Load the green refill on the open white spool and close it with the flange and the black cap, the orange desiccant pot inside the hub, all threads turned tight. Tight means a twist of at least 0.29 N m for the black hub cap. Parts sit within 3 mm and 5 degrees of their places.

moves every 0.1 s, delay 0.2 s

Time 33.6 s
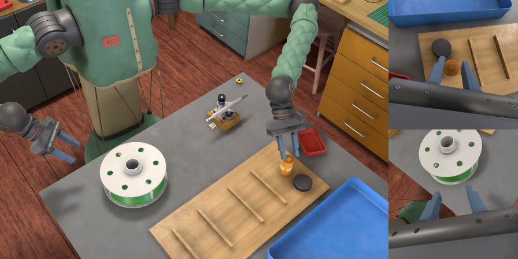C551 R407757436569572495493500400051e258762478 L576766437518574436404500472033e605728592

hold
L500499501500500500477
hold
hold
hold
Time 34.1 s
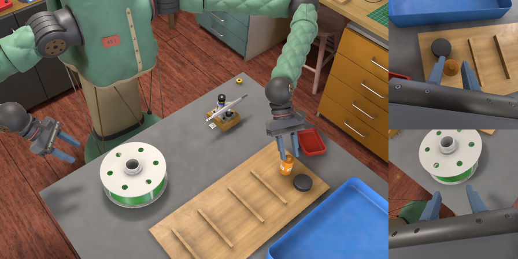C551 R407757436569572495493500400051e258762478 L576766436518575436404500472013e605728592

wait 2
L501492502
L500484502
L499470501
Re500494497 L495460501e499485493
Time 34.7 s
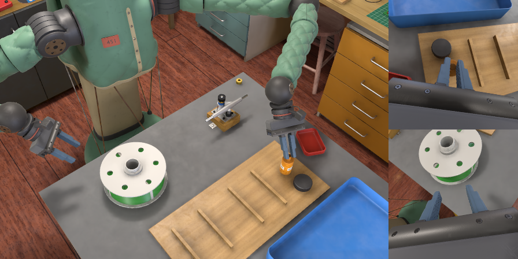C551 R407757436569572495493500400051e258762478 L576763437518574436404500472013e605727592

L486452500e498481489
L475453500500502500500e497480486
L462461499500506500500
L451471498500509500500
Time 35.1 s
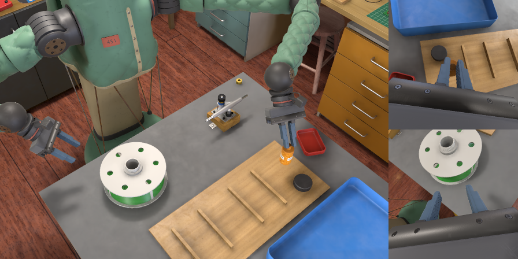C551 R407757436569572495493500400051e258762478 L570747436518574436404500473013e605720589

L445485497500510500500
L443494497500509500500e494496474
L440498498500509500500e493496472
L439498498499509500500e492498470
